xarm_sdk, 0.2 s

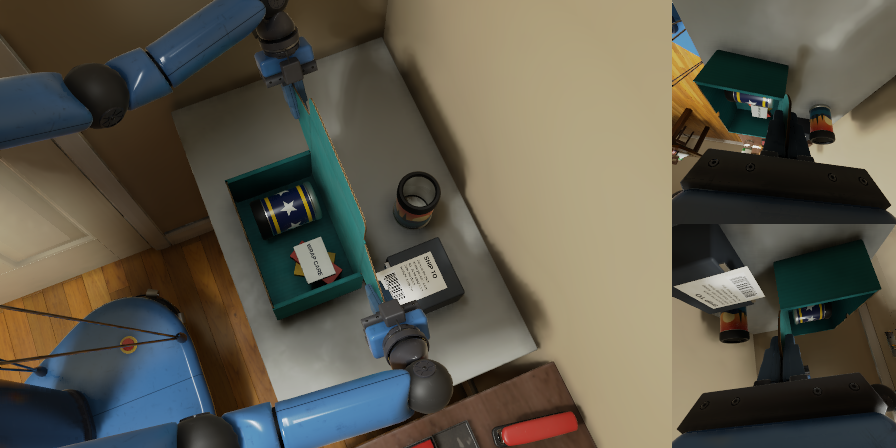R 662 -96 189, 2 79 -62, -100 3 0, 7. L 663 275 192, 1 -53 -85, 100 2 -1, 7. Base. Camera 506 -292 1301, 12 29 -95, 93 -37 0
right.set_servo_cartesian([662.2, -95.8, 188.5, 179.6, 51.8, -92.1])
right.set_gripper_position(60)
left.set_servo_cartesian([663.1, 275.0, 191.8, -179.7, 32.0, 91.3])
left.set_gripper_position(60)
base.move(0.0, 0.0, 0.0)

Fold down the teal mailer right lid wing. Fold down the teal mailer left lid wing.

right.set_servo_cartesian([652.8, -95.5, 189.1, 179.6, 51.8, -99.7])
right.set_gripper_position(53)
left.set_servo_cartesian([653.8, 274.2, 192.3, -179.6, 32.0, 98.8])
left.set_gripper_position(51)
